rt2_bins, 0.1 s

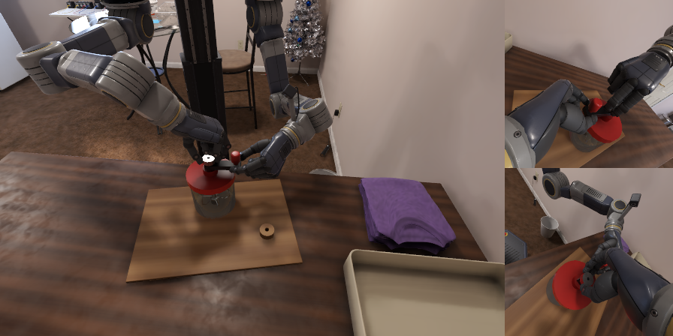R 545 -80 174, 0 -1 -100, -9 100 -1, 22, tips 15 29 124, 24 65 125, 7 67 125, -10 40 61, -21 39 55. L 565 -19 152, -30 -86 -41, -95 33 0, 7, tips 16 -32 124, 15 -62 125, 6 -45 63, -10 -43 56, -22 -42 51. Base. Camera 1004 -111 556, -70 21 -68, 29 96 0

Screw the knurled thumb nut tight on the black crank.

0 128 128 128 128 128 90 237 128 131 127 128 127 128 128 127 128 128 128 128 128 128 128 128 128 128 128 128 128 255 128 128 128 128 128 128 128 128 128 128 128 128 128 128 128 128 128 128
